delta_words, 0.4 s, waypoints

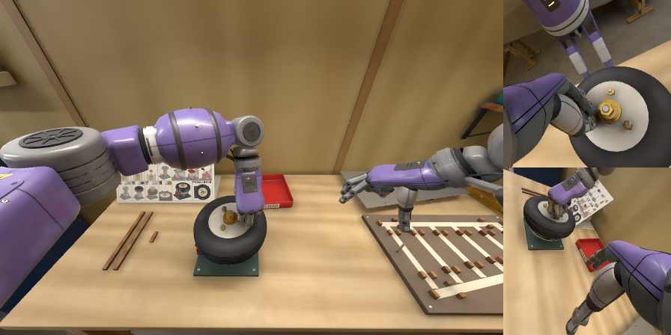R 266 288 251, 0 100 0, -71 0 71, 96, tips 15 -12 123, 23 106 124, 6 106 125, -10 40 66. L -22 363 306, -6 96 26, -18 -26 95, 3, tips 16 -38 124, 25 -57 125, 6 -56 125, -10 -41 60. Base. Head 0 34. Camera 1358, 0 56 83, 100 0 0

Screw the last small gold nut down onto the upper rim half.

R away 1 ccw 1t500500500i500500500m501500500r500500500 L left 1 down 1 ccw 12 open 4t500502500i500499500m500498500r500500499 B500500500
